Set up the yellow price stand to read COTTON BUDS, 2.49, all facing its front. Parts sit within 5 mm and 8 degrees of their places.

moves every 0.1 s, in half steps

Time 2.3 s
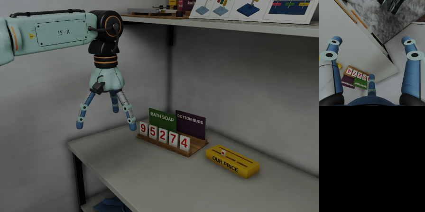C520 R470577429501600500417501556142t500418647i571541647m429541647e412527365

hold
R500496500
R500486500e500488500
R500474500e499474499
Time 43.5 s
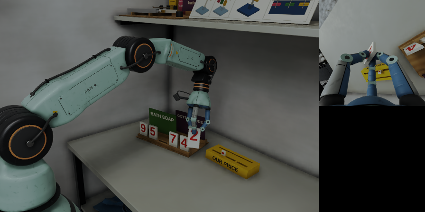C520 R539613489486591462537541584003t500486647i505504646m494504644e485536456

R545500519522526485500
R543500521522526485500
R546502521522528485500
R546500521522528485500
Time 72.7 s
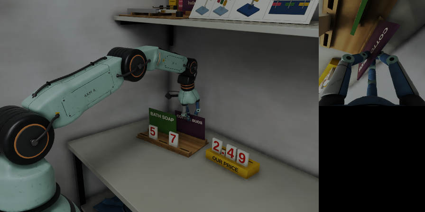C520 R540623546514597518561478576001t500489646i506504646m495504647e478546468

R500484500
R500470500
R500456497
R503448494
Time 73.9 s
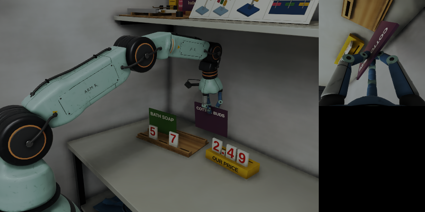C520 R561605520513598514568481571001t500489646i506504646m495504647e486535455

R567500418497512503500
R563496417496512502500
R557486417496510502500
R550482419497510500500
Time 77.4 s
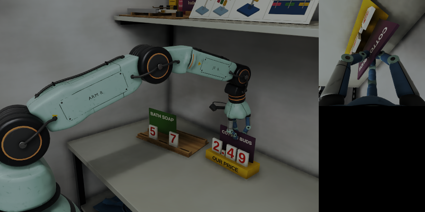C520 R580620494516598512577480561006t500485647i508506647m493506647e497540444

R500480500t500484499i514507500m484508499
R500462500m484508499
R499448499t500493500m488506500
R494442497t500499500i507504500m494503500
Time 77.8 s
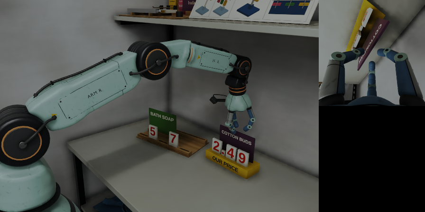C520 R580611494516598512577480561035t500472646i521512647m478513646e496537443

R485444492t500489500i514508500m487507500
R472450483t500482500i518510500m483509500
R455466472m486508500
R440480464
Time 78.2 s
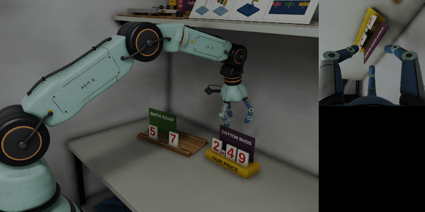C520 R573602490516598512577480561070t500456646i537521647m463521646e490524440

R445488466i503502500
R459492473
R480498487
R494500497
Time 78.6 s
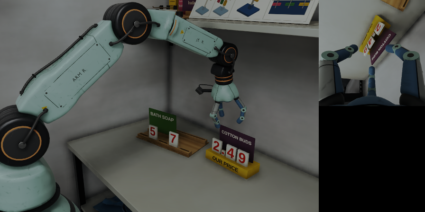C520 R565600485516598512577480561074t500455646i539522647m462522646e483513436

hold
hold
hold
hold
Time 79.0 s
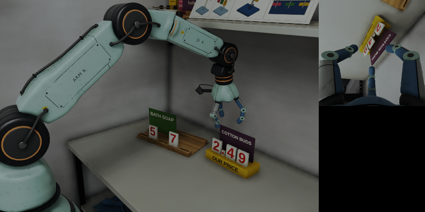C520 R565601485516598512577480561074t500455646i539523647m462522646e483513436

hold
hold
hold
hold
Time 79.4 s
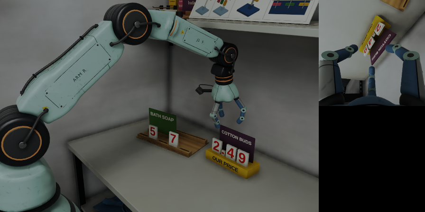C520 R565601485516598512577480561074t500455646i539523647m462522646e483513436

done
